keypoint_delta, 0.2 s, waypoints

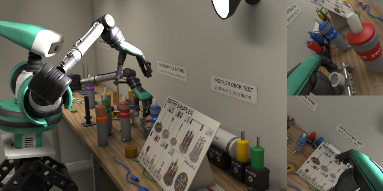R -53 237 1321, 0 100 0, 91 0 41, 96, tips 15 -12 123, 21 106 124, 4 106 125, -13 107 122, -28 104 102. L -27 511 1746, 3 100 2, -63 0 78, 30, tips 17 -22 124, 24 -66 125, 6 -68 125, -10 -43 56, -22 -42 51. Base. Camera 623, -1 23 97, 100 4 0

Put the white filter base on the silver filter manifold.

R500500499 L503496497503500492486502515t500494499i500503499m500502499r500500500l500500500 B500500500
